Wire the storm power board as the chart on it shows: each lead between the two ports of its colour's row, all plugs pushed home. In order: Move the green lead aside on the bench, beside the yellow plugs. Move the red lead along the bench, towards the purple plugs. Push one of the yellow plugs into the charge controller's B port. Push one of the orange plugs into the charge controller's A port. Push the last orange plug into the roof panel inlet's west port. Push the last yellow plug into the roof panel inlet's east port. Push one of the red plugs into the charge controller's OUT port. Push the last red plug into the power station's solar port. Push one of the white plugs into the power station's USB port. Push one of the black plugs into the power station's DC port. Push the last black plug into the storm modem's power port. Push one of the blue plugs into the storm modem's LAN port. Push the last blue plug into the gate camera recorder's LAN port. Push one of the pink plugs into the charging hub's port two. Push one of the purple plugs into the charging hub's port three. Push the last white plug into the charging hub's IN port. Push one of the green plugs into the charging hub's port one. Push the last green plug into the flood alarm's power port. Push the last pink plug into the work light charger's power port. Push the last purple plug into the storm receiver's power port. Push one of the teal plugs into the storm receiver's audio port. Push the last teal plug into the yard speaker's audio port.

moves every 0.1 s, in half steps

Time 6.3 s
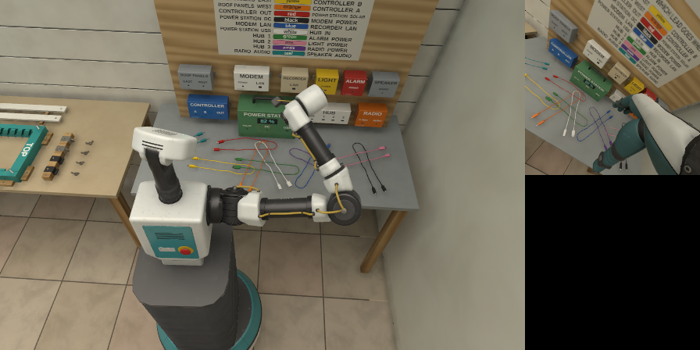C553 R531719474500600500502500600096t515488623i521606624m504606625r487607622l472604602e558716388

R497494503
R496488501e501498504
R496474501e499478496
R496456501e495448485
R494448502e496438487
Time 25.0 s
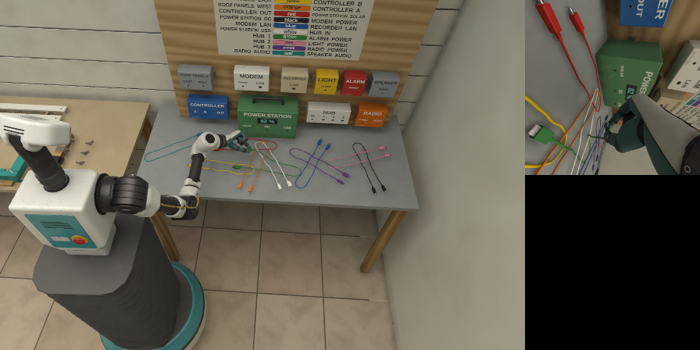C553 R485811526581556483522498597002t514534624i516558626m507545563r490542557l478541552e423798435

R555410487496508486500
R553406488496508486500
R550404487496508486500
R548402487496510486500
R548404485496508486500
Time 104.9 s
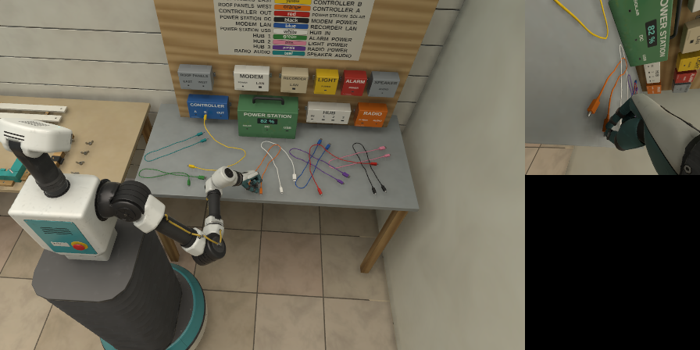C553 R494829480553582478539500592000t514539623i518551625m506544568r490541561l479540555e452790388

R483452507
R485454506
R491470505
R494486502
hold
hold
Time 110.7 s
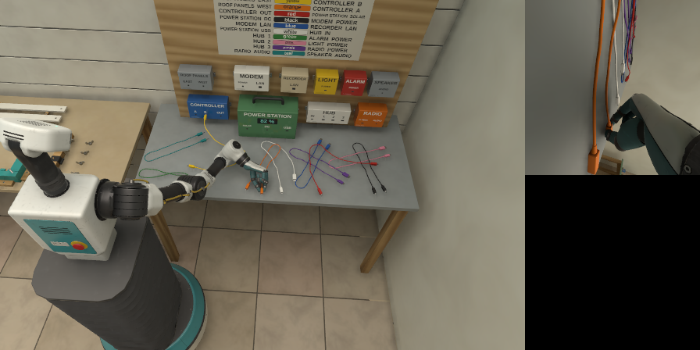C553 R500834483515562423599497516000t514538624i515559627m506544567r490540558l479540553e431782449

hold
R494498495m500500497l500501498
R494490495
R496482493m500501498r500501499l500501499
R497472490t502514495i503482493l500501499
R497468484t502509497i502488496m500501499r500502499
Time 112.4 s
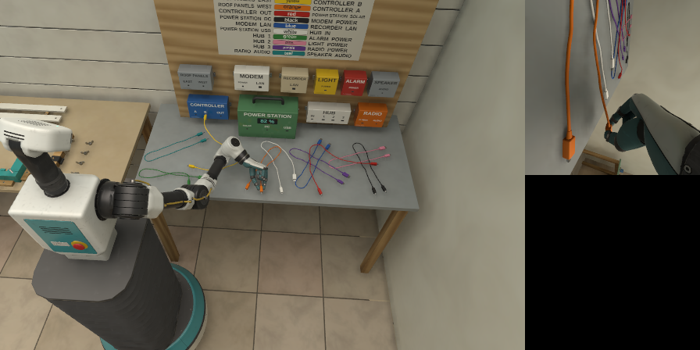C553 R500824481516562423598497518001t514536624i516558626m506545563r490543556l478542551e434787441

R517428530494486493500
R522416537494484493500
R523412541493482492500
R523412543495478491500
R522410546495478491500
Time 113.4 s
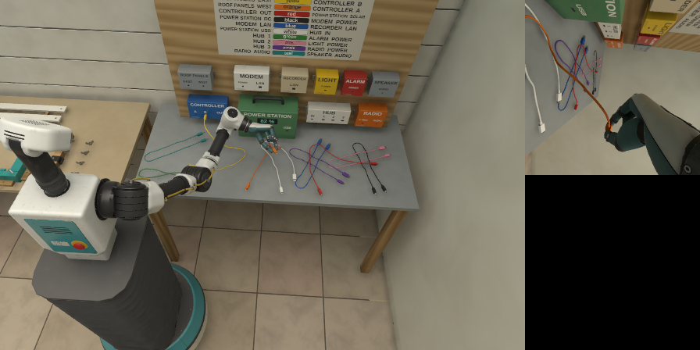C553 R513784504549552430585488551001t514536624i516558626m506545563r490543556l478542551e436773454

R522418554498474492500t503510498i501490497
R522420554500474492500t503512497i501488496
R522418554499472490500t503514496i502487496m500500499
R523418556499470490500t502512496i502488496
R524420553502470491500t502513495i502487495
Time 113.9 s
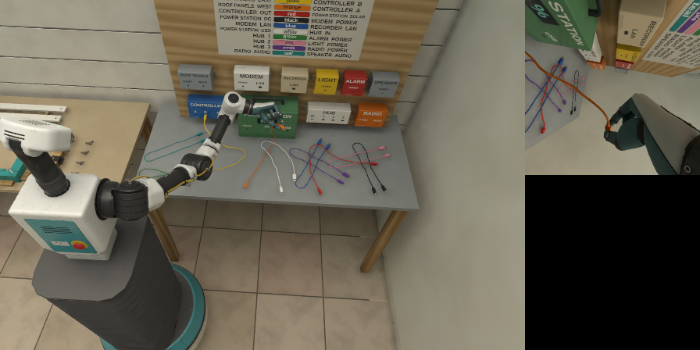C553 R520765519567546442570484569000t515536625i516558626m507545563r490543556l478542551e437764460

R524418553502470491500t502515495i502485495
R524420551501472489500t503517494i503484494
R522416548501472489500t503519493i503482493
R524412545503472489500
R522410537503472489500
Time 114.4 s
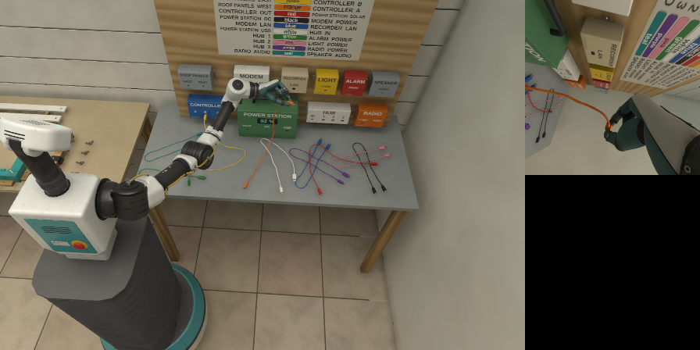C553 R527744533583540461550479584000t515536624i516557626m507545563r490543556l478542551e439752465

R520408532503474489500
R519402523502476487500
R520400519504478486500
R517402514506480486500
R514398511506480486500
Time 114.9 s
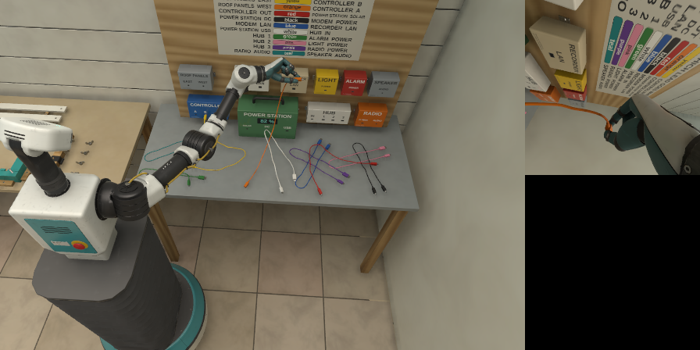C553 R533721541593532479530472591000t515536624i516557626m507545563r490543556l478542551e442740467

R512396507506480486500
R511396503506482486500
R508396498508484485500
R505394494508484483500
R503394491509484483500
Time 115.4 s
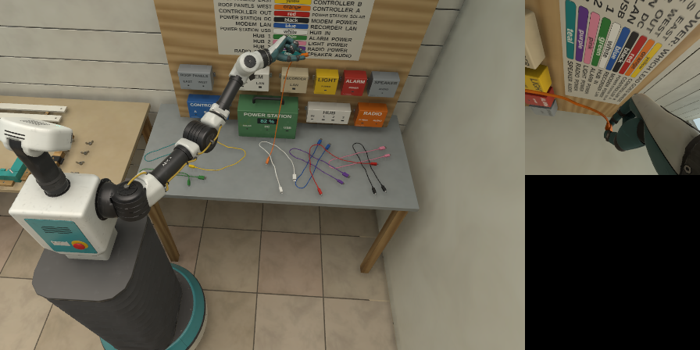C553 R536696543598520495512464593000t515536624i516557626m507545563r490543556l478542551e444729467

R502396487510486485500t502517494i503483494
R499402484510488485500t502518493i503482493
R497408482510490485500t501513496i502487496
R495422483509490487500t502509497i502491497
R495434485507492489500t502510497
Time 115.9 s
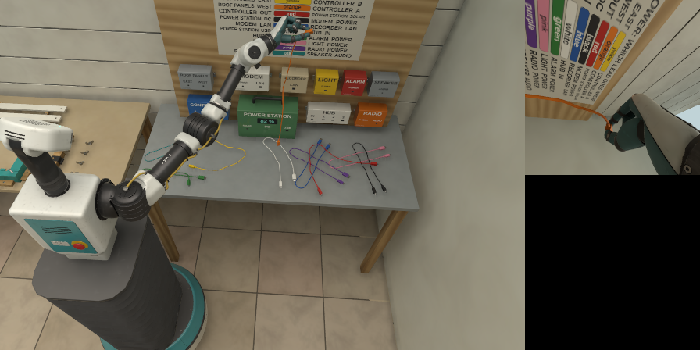C553 R537673541600507506498456590000t514536624i516558626m507545563r490543556l478542551e446720466

R495454489506494492500
R496476493i501491497m500500501
hold
hold
hold
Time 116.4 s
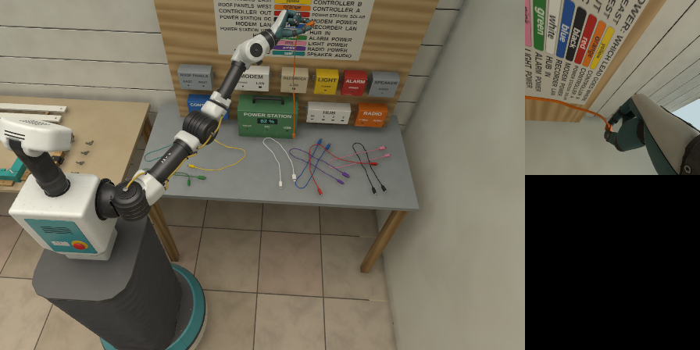C553 R537667540600504509494454589000t514536624i516558626m507545564r490543556l478542551e446717465

hold
hold
R493496492
R493496490
hold
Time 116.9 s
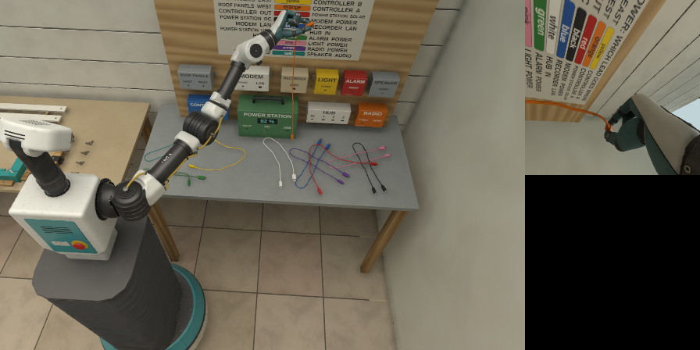C553 R537667540600504509494454589000t514536624i516558626m507545564r490543556l478542551e446719465

hold
hold
hold
hold
hold
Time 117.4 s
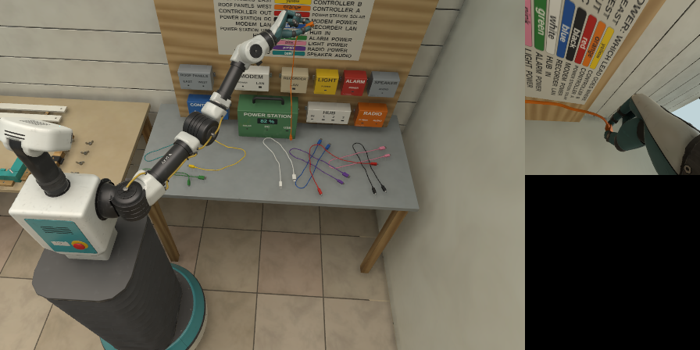C553 R537667539600504509494454589000t514536624i516558626m507545564r490543556l478542551e446719465

hold
hold
hold
Rt503511497r499500501l501500501
hold
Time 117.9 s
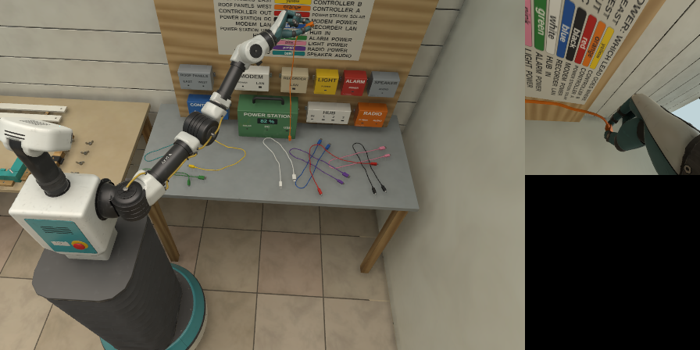C553 R537667539600504509494454589000t514536624i516558626m507545564r490543556l478542551e446719465

hold
hold
hold
R496496493
R498496488500502500500 B500499502
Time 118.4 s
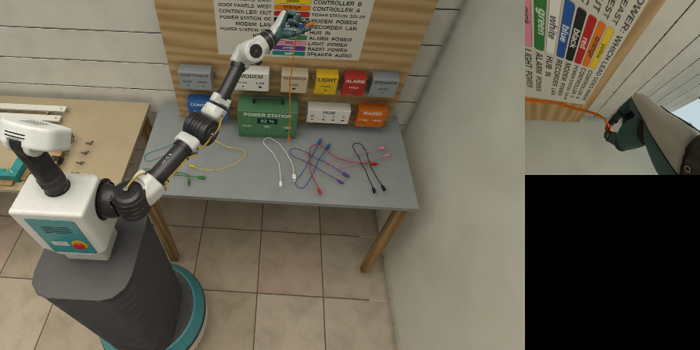C553 R537667539600504509494454589000t515536625i516558626m507545564r489543557l478542552e446719465

R503496480 B500498506
R507496473500504500500 B500496509
R511496468500506500500 B499494512
R516496460502506499500 B499493514
R518496454502508499500 B499492517
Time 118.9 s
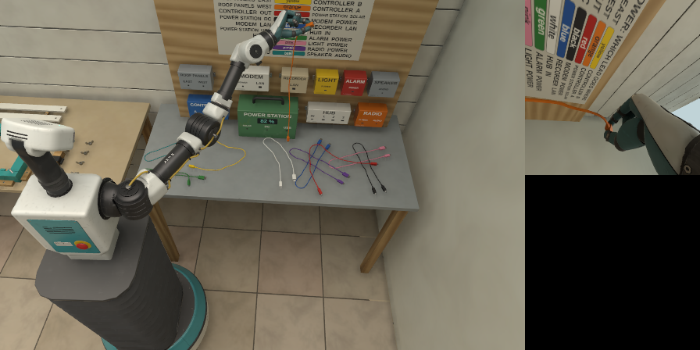C553 R537667539600504508494454589000t515536625i516558626m507545564r489543557l478542552e448722467

R517496448500508500500 B500492519
R518494446500508500500 B500491521
R519496442500510500500 B500490523
R522496440500510500500 B499489524
R524496436500510500500 B499489524
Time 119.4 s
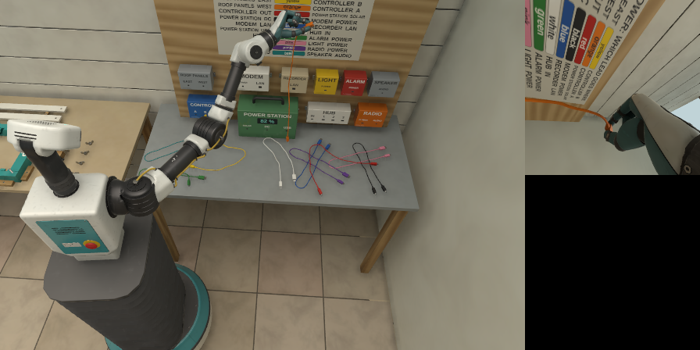C553 R537667539600504509494454589000t515536625i516558626m507545564r489543557l478542552e453729470

R525494435500510500500 B499489524
R522494438500512500500 B499489524
R520496443500510500500 B499489523
R519496443500510500500 B500490522
R520496445500510500500 B500491521
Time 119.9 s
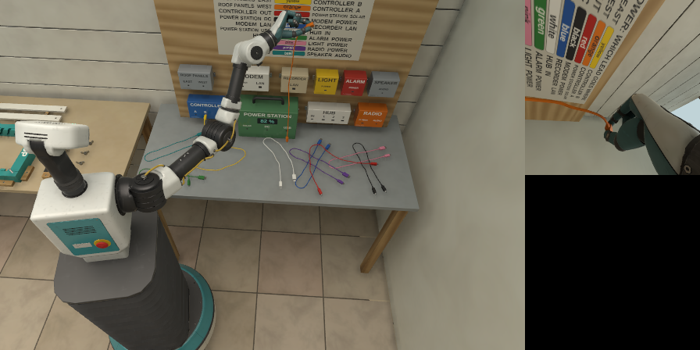C553 R537667539600504509494454589000t515536625i516558626m507545564r489543557l478542552e460734472

R518496454500508500500 B499492518
R513494459500506500500 B499493516
R511492461500506500500 B500494514
R508496469 B500495511
R505496480500504500500 B499496507
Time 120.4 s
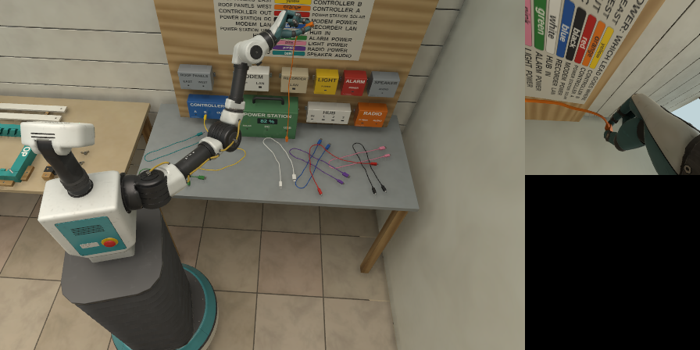C553 R537667539600504509494454589000t515536625i516558626m507545564r489543557l478542552e465736473

R503496486 B500498504
hold
hold
hold
hold
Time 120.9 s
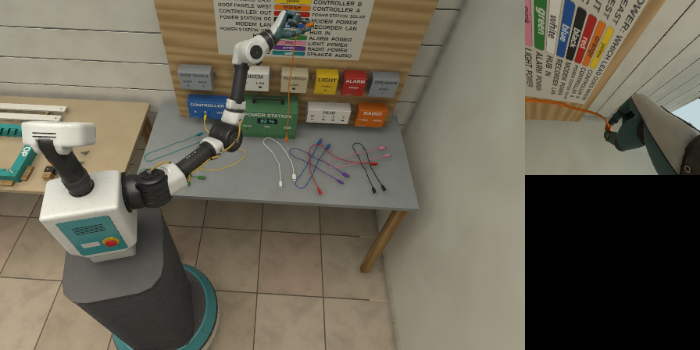C553 R537667539600504509494454589000t515536625i516558626m507545564r489543557l478542552e466737473

hold
hold
hold
R494496492
R487496472496506500500
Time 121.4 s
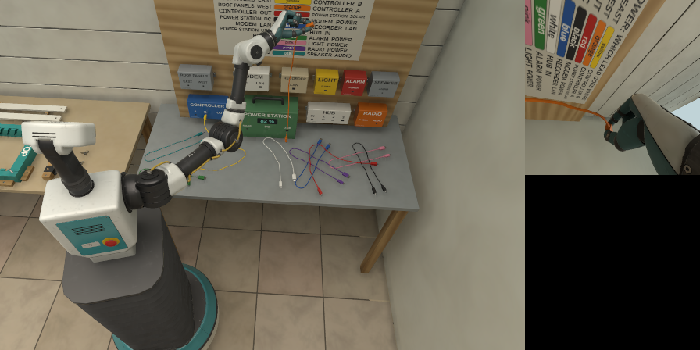C553 R537667539600504509494454589000t515536625i516558626m507545564r489543557l478542552e466737473

R478500447492512502500
R465504423488516504500
R455510411486516506500t502513496i501489497r500500499
R447516404484518507500t503514495i502488496m500500499l500500499
R441524402482520507500t503516494i502485495
